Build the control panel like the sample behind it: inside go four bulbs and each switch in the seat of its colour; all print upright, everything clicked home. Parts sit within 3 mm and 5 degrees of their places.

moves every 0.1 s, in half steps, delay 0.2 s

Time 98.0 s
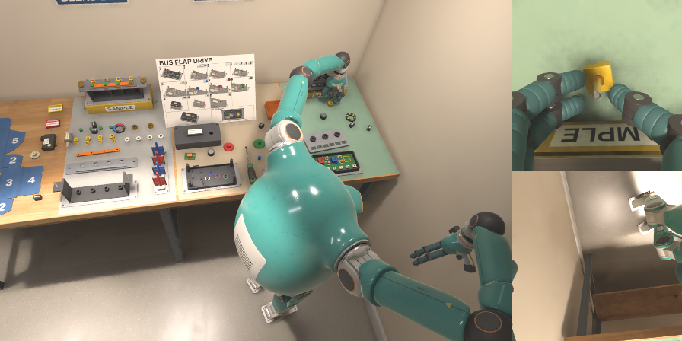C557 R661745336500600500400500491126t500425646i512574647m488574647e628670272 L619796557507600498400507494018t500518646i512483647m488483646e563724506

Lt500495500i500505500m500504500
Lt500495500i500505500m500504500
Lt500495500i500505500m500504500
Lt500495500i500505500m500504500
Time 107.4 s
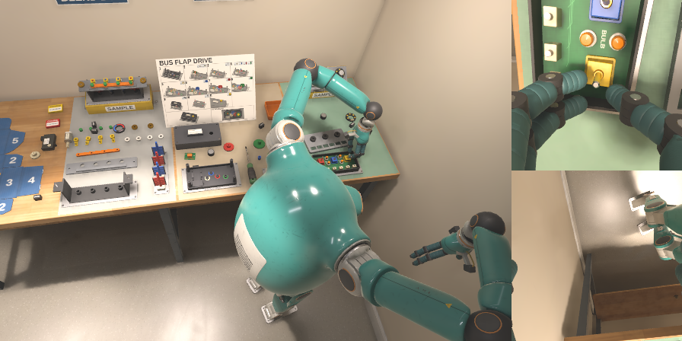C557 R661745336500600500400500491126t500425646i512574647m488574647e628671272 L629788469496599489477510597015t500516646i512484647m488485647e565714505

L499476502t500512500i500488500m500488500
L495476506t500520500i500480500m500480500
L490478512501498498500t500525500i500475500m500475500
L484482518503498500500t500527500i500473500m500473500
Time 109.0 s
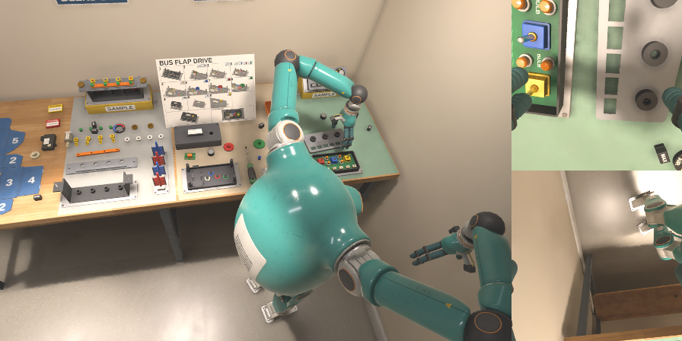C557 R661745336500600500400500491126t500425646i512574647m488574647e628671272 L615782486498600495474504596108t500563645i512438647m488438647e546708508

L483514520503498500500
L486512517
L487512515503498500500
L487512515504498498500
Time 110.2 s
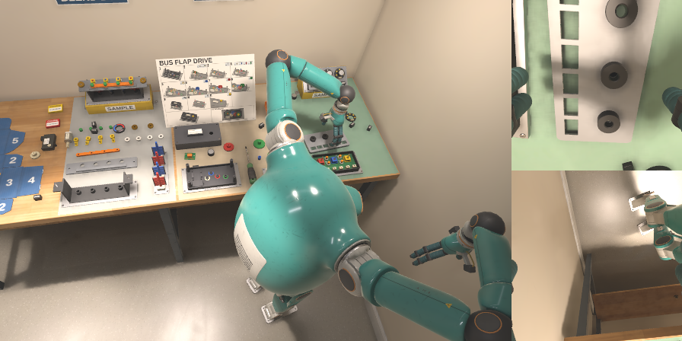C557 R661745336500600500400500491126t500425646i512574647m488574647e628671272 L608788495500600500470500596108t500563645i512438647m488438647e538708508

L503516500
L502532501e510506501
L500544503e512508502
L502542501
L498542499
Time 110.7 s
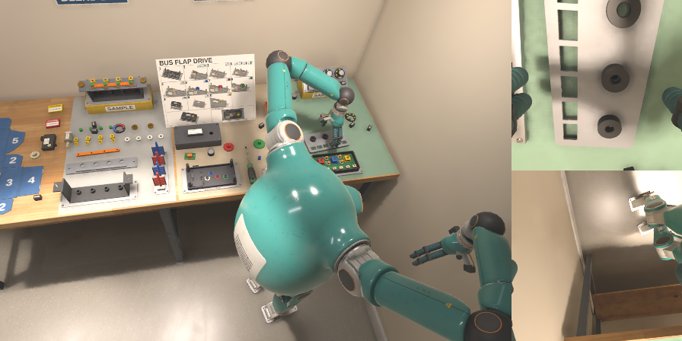C557 R661745336500600500400500491126t500425646i512574647m488574647e628670272 L608792495499600500471500596108t500563645i512438647m488438647e539709508

L500528500501500498500
L500518500
hold
hold
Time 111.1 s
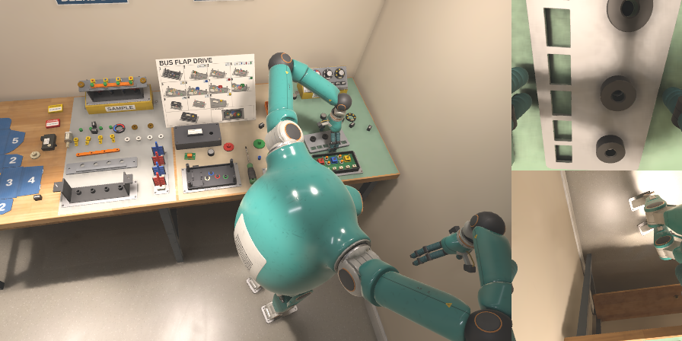C557 R661745336500600500400500491126t500425646i512574647m488574647e628670272 L608800495500600500471500596108t500563645i512438647m488438647e541712508

Lt500495500i500504500m500504500
Lt500494500i500505500m500505500
Li500505500m500505500
Li500505500m500505500
Lt500498501i500504501m500504501
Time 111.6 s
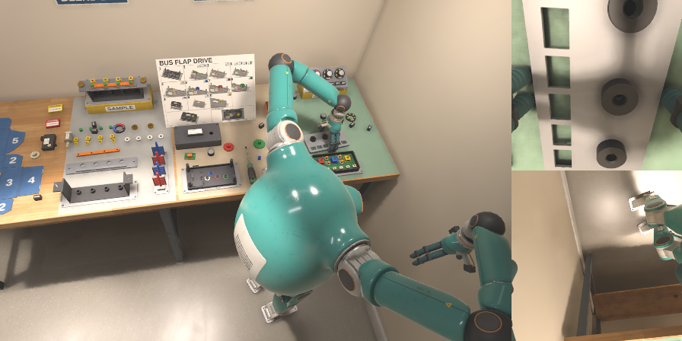C557 R661745336500600500400500491126t500425646i512574647m488574647e628670272 L608801495500600500471500596102t500560645i512441647m488441647e541712508

Lt500486501i500512501m500512501
Lt500473501i500520501m500519501
Lt500470499i500522500m500522500
Lt500468499i500524500m500524500
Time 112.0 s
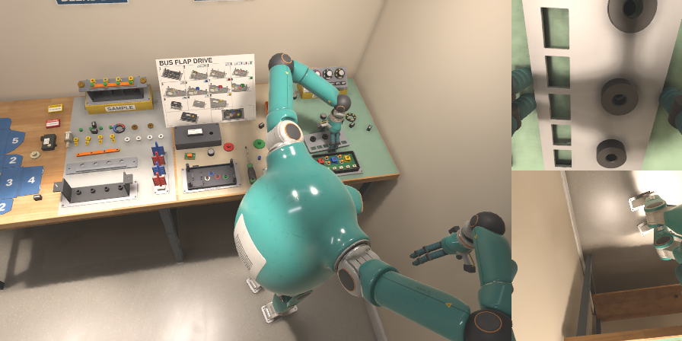C557 R661745336500600500400500491126t500425646i512574647m488574647e628670272 L608801495500600500471500596098t500559646i512444647m488444647e541712508

Lt500469498
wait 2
L500486500
L500472500
L501454498500502500500
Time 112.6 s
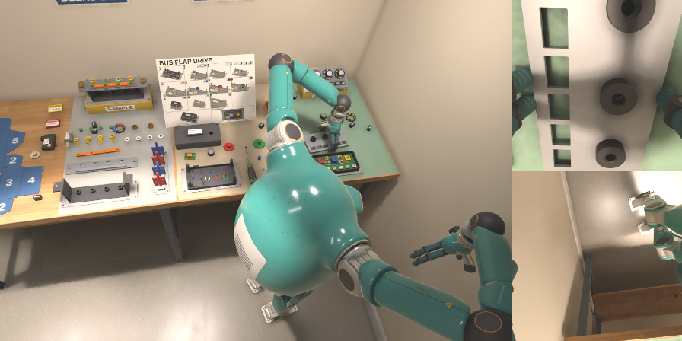C557 R661745336500600500400500491126t500425646i512574647m488574647e628670272 L608801495500600500471500596096t500557646i512444647m488444647e541712508

L502442494500504500500
L504428477500504500500
L508428454499506502500
L512454427499506502500
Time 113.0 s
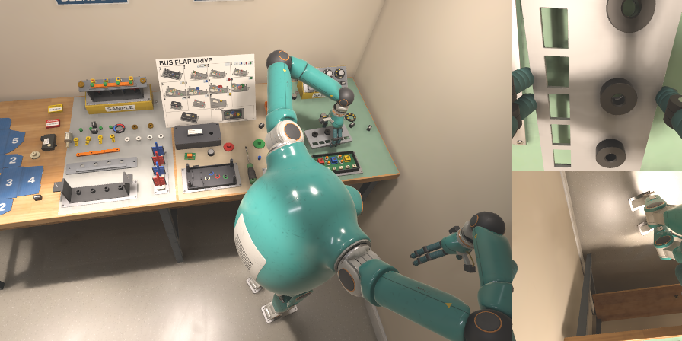C557 R661745336500600500400500491126t500425646i512574647m488574647e628670272 L608790494500600501472500596096t500557646i512444647m488444647e539709508

L515486405500506500500
L516510404502506501500e560508501
L516520414500506500500e562512498
L510518432500506500500e549512497
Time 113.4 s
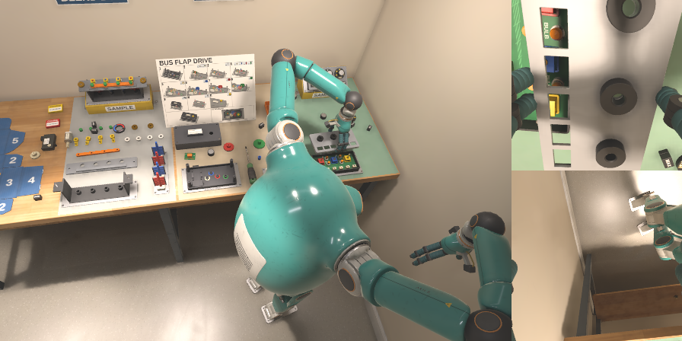C557 R661745336500600500400500491126t500425646i512574647m488574647e628670272 L611782477500600500477499597096t500557646i512444647m488444647e543707507

L507510451
L505504473499502502500
L502500491
hold
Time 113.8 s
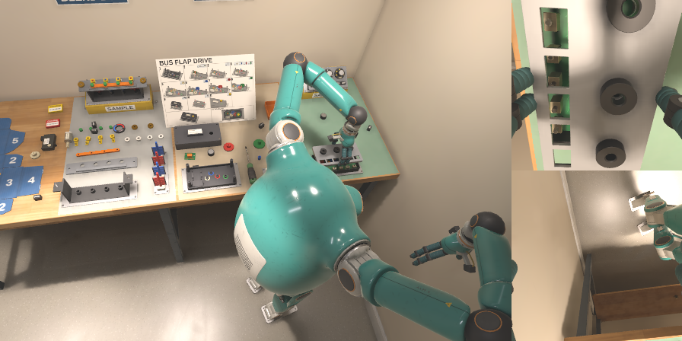C557 R661745336500600500400500491126t500425646i512574647m488574647e628670272 L613785464500600501480499598096t500557646i512444647m488444647e555709507

hold
hold
L501508490
L501518483
L502526488500502500500
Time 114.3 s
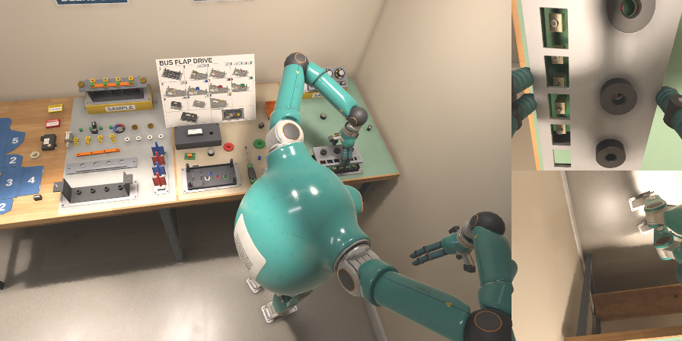C557 R661745336500600500400500491126t500425646i512574647m488574647e628670272 L613785463499600501480499598096t500557646i512444647m488444647e556709507

L501528496
L500524500
L500516500
L500510500
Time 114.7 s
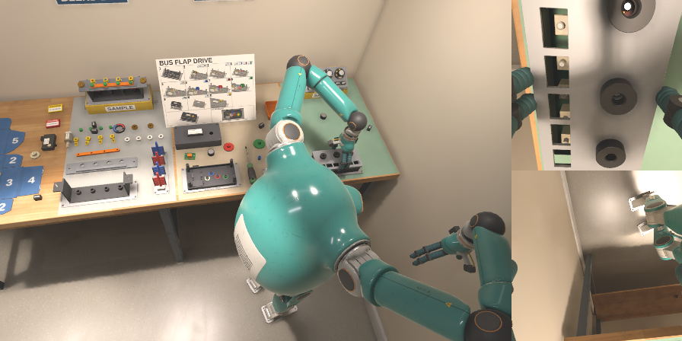C557 R661745336500600500400500491126t500425646i512574647m488574647e628670272 L614790461499600500481499598096t500557646i512444647m488444647e559712507

L500510500
hold
hold
hold
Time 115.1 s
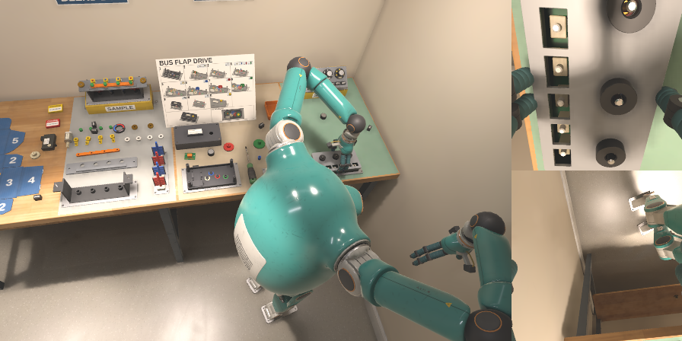C557 R661745336500600500400500491126t500425646i512574647m488574647e628670272 L614793461499600501481499598096t500557646i512444647m488444647e559714507

hold
L500510500t500464497i500529499m500529499
L500520500t500452491i500539496m500538496
L500524500t500451491i500540496m500540496
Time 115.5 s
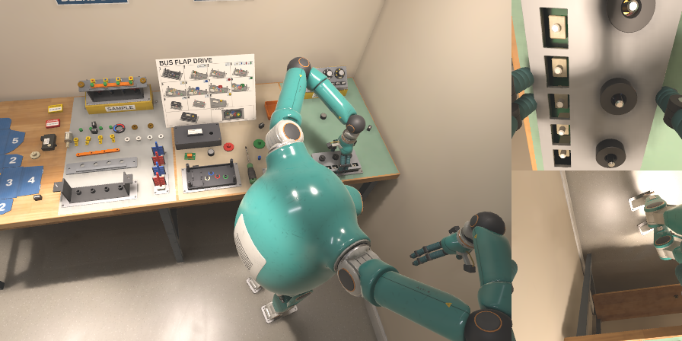C557 R661745336500600500400500491126t500425646i512574647m488574647e628670272 L614794461499600500481499598096t500557646i512444647m488444647e559714507

L499528502t500449489i500541495m500541495
L499528502
L499526502
hold
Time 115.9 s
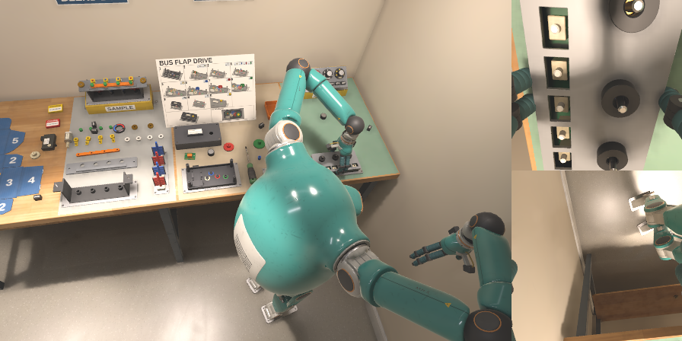C557 R661745336500600500400500491126t500425646i512574647m488574647e627670272 L614795461500600500481500598095t500558645i512446646m488446646e559715507

hold
L499526502
L499530502
hold
hold
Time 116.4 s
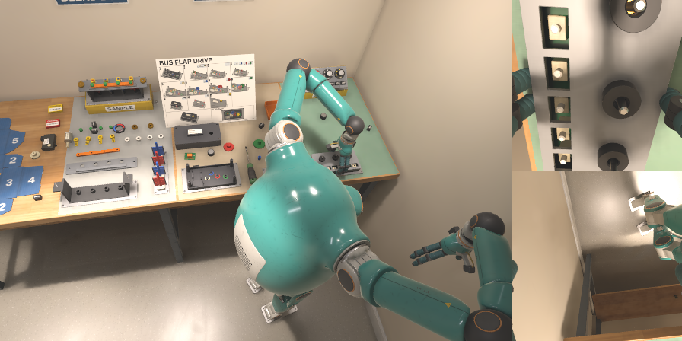C557 R661745336500600500400500491126t500425646i512574647m488574647e628670272 L614796461500600500481500598095t500558645i512446646m488446646e559716507

hold
L497516503
L497508503
L499500502
L499494502
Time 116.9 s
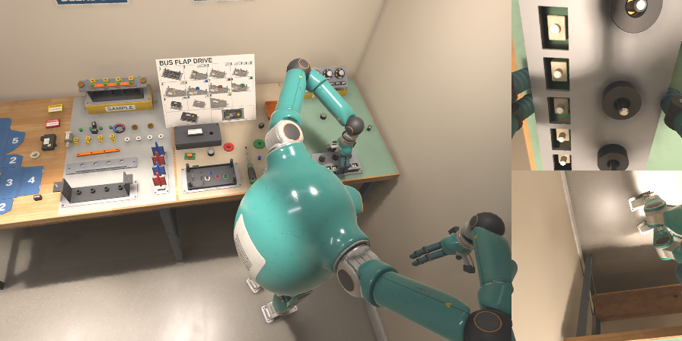C557 R661745336500600500400500491126t500425646i512574647m488574647e628670272 L614796461500600500481500598095t500558645i512446646m488446646e559716507

L499494502
hold
hold
hold
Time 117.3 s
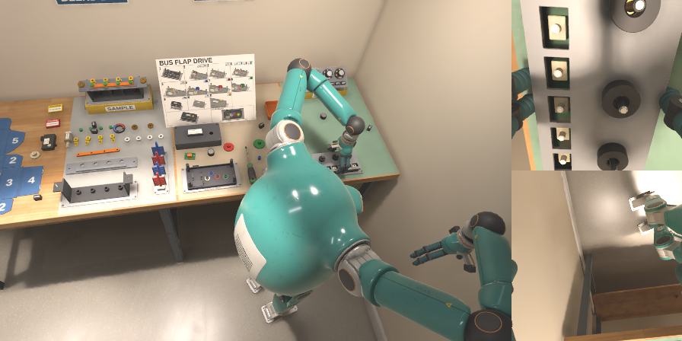C557 R661745336500600500400500491126t500425646i512574647m488574647e628670272 L614795461499600500481499598095t500558645i512446646m488446646e560716507

Lt500455494i500535497m500534497
Lt500461498i500528500m500527501
Lt500481504i500509503m500509503
L499496502t500505503i500498503m500498503
L500498500500500500500t500514501i500483500m500483500
Lt500516499m500484499
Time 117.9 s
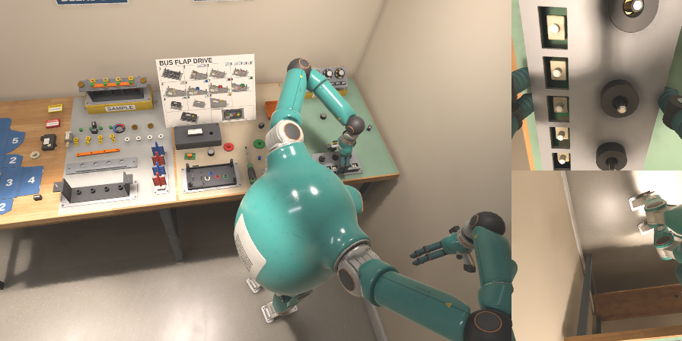C557 R661745336500600500400500491126t500425646i512574647m488574647e627670272 L614795461499600501481499598096t500557646i512444647m488444647e559715507

Li500487498m500487498
Lt500506499
Lt500503499
L498498499
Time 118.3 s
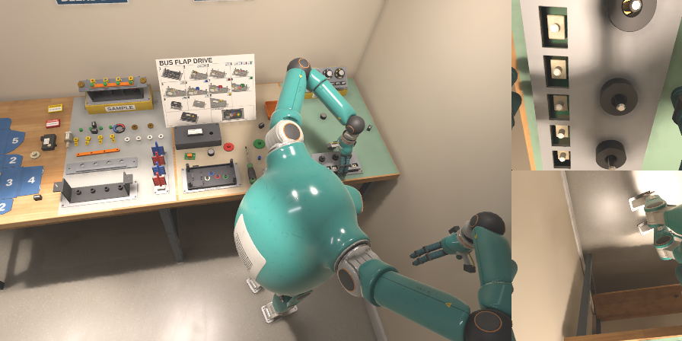C557 R661745336500600500400500491126t500425646i512574647m488574647e628670272 L614795461499600501481499598126t500572647i512428647m488428647e559715507

L500488500
L500476500
L500466500500504500500e496474499
L500458503500510500500t500496500i500504500m500504500
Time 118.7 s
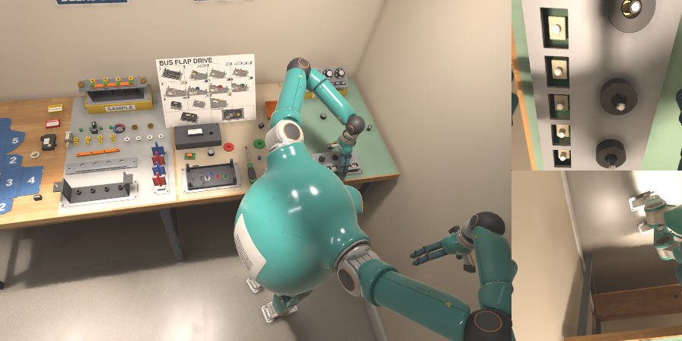C557 R661745336500600500400500491126t500425646i512574647m488574647e628670272 L614794461499600501481499598126t500575646i512426647m488426647e559715507

L505448512500520500500t500488500i500512500m500512500
L512444526500532500500
L519458545499540502500t500490499i500510499m500510499
L527474564499544502500t500493499i500510499m500510499
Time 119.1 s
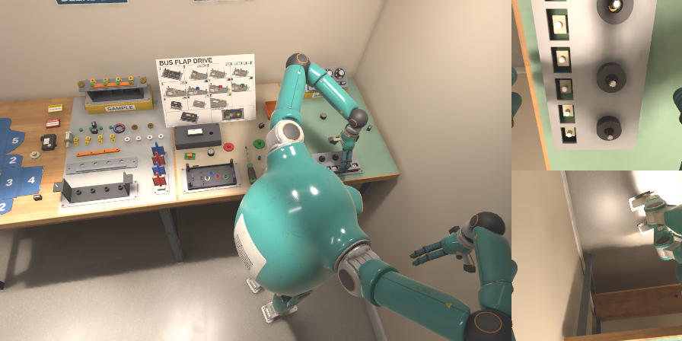C557 R661745336500600500400500491126t500425646i512574647m488574647e628670272 L614784462500600501489499599122t500570646i512432648m488432648e557709507

L530490573500550500500t500494500i500510500m500510500
L532502574500556500500t500494500i500511500m500511500
L532510574500560500500t500493500i500512498m500512498
L532514574498562499500t500492500i500511495m500511495
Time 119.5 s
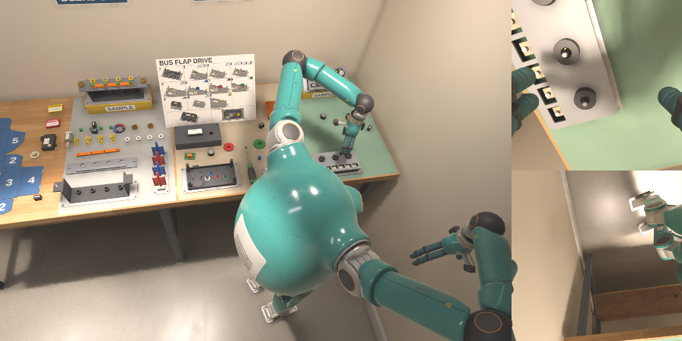C557 R661745336500600500400500491126t500425646i512574647m488574647e628670272 L619778475500600500521500598096t500559645i512445647m488445647e553707507

L530520573498564499500t500492500i500511490m500511490
L530522573501566498500t500492499i500506493m500506493
L531524571501566498500t500492495i500503495m500503495e520512498
L530524570501566498500t500491491
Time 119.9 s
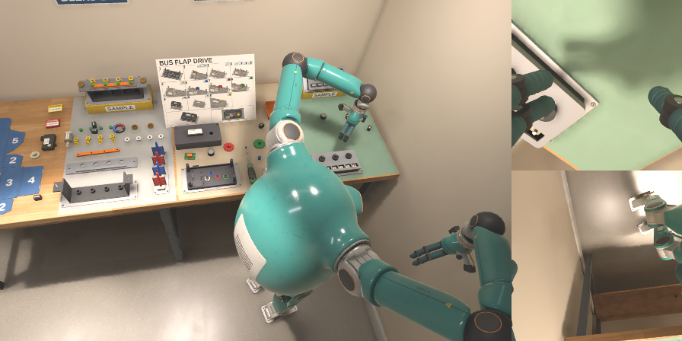C557 R661745336500600500400500491126t500425646i512574647m488574647e628670272 L626781491500600500562501578073t500550646i512460642m488460642e554710507

L529524571500566500500t500493497i500503499m500503499
L530526570500566500500t500485502i500511497m500511497
L531526571500564500500t500500499i500499500m500499500
L531524571501562498500t500496497i500502500m500502500
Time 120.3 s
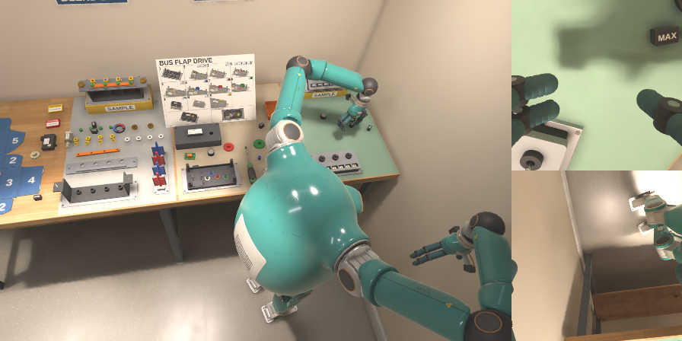C557 R661745336500600500400500491126t500425646i512574647m488574647e628670272 L632786506500600500592500540059t500539639i512464637m488464637e559714507

L528520569501558498500t500506495i500494501m500494501
L527518567501554498500t500503497
L525514560500550500500
L523510553500546500500t500501499
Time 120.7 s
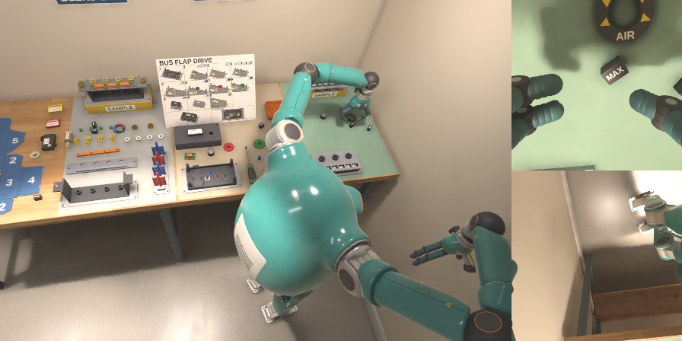C557 R661745336500600500400500491126t500425646i512574647m488574647e628670272 L639791522500600500600500496051t500534638i512467636m488467636e567719505

L519504542501538498500
L514500530501530498500
L507498516501518498500
hold
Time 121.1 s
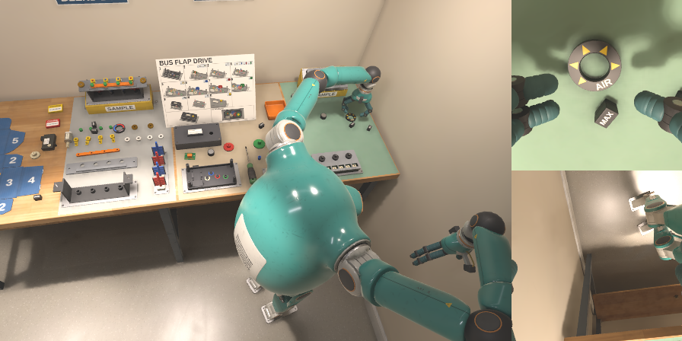C557 R661745336500600500400500491126t500425646i512574647m488574647e628670272 L643793533500600499593500463057t500538636i512464637m488463637e577724501

hold
hold
L497516500
L494532498
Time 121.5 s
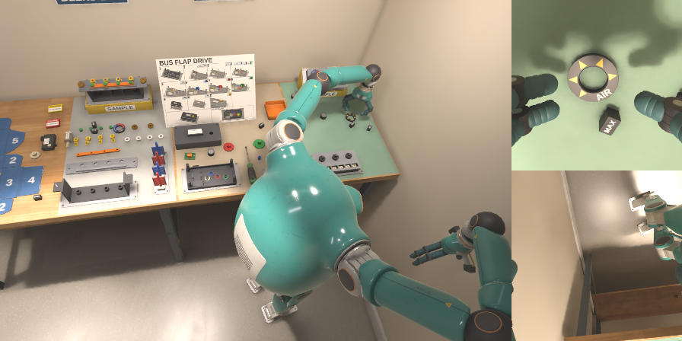C557 R661745336500600500400500491126t500425646i512574647m488574647e628670272 L644793535500600500590500456057t500538636i512464637m488463637e579724500

L494540498
L494540498500502500500
L497536497
L498528499
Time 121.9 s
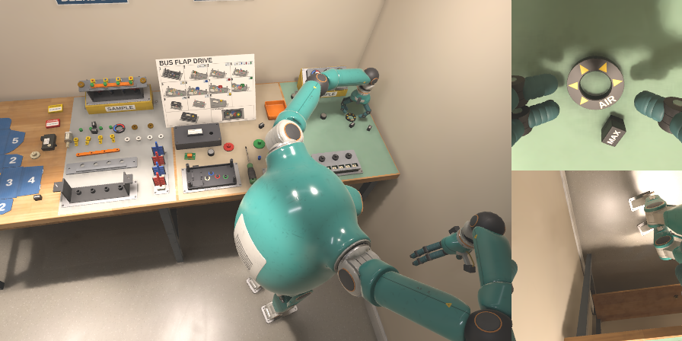C557 R661745336500600500400500491126t500425646i512574647m488574647e628670272 L643798535500600500590500456057t500538636i512464637m488463637e578727500

L500516500
hold
Lt500501501
Lt500496495i500505494m500505494
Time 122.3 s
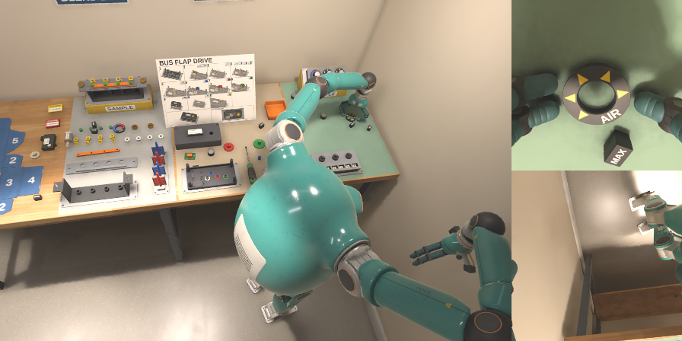C557 R661745336500600500400500491126t500425646i512574647m488574647e628670272 L643803535501600500589499455057t500537635i512464636m488463636e579730500

Lt500495494
Li500505495m500505495
Li500504499m500504499
Lt500503504i500499500m500504500
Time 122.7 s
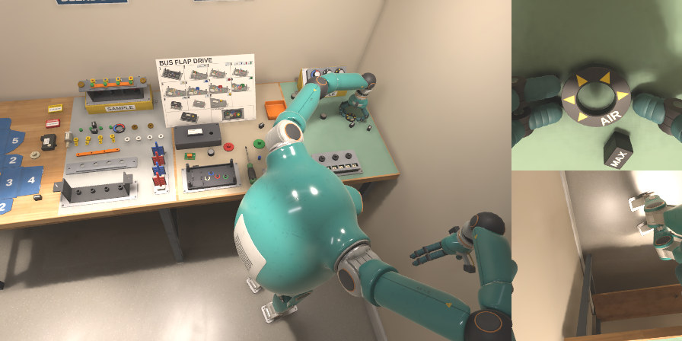C557 R661745336500600500400500491126t500425646i512574647m488574647e628670272 L643804535501600500589499455050t500534631i512468632m488468632e579730500

Lt500502505i500501500m500501500
Lt500498503i500503499m500501499
Lt500497501
Lt500495497i500504499m500503499
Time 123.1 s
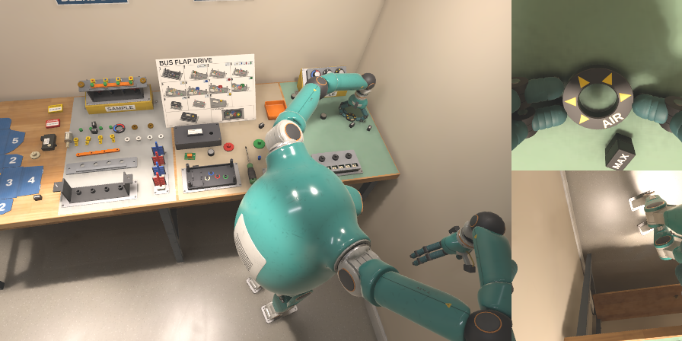C557 R661745336500600500400500491126t500425646i512574647m488574647e628670272 L643804535500600500589500455049t500535632i512469631m488470631e579730500

Lt500496497
hold
hold
hold
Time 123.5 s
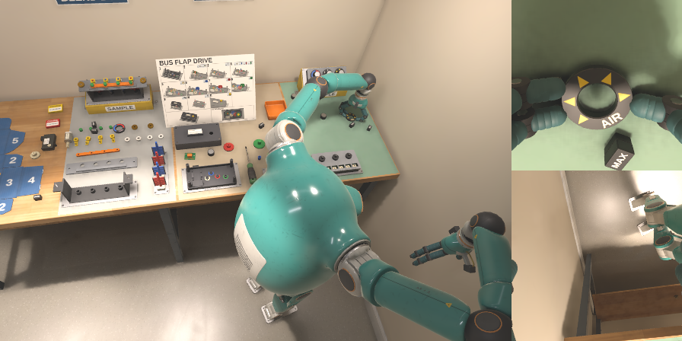C557 R661745336500600500400500491126t500425646i512574647m488574647e628670272 L643804535500600500589500455046t500533632i512470630m488470630e579730500

L500490500
L500478500
L500462497
L498454487
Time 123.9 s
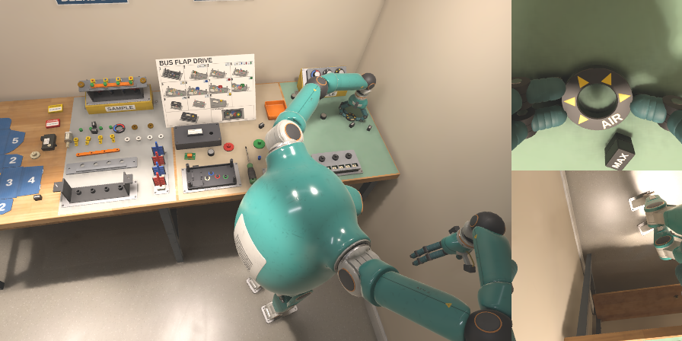C557 R661745336500600500400500491126t500425646i512574647m488574647e628670272 L643804535500600500589500455046t500533631i512470630m488470630e579730500

L491446464500498500500
L483446436
L479450414
L475456403
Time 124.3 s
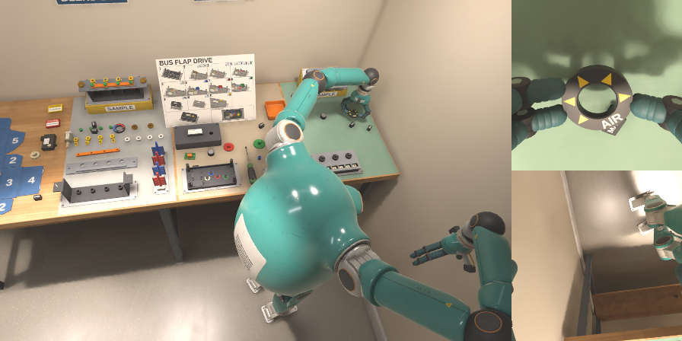C557 R661745336500600500400500491126t500425646i512574647m488574647e628670272 L642794531500600500590500456046t500533631i512470630m488470630e574724502

L474462397e461462509
L474468394499498502500
L475476393
L475482393
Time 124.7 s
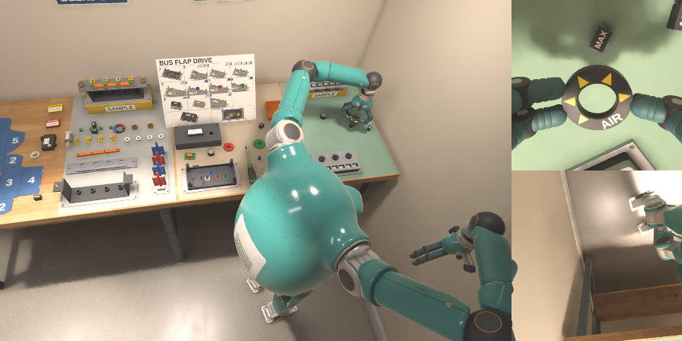C557 R661745336500600500400500491126t500425646i512574647m488574647e628670272 L637784511501600501590500456046t500533631i512470630m488470630e563715506

L474490391
L474500394
L478520403498498499500
L480534418
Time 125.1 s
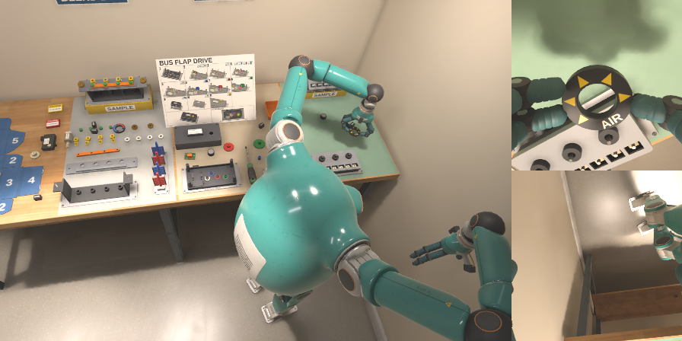C557 R661745336500600500400500491126t500425646i512574647m488574647e628670272 L632780488501600501590500457046t500533631i512470630m488470630e560711506

L484542442
L492538467
L497524485
hold
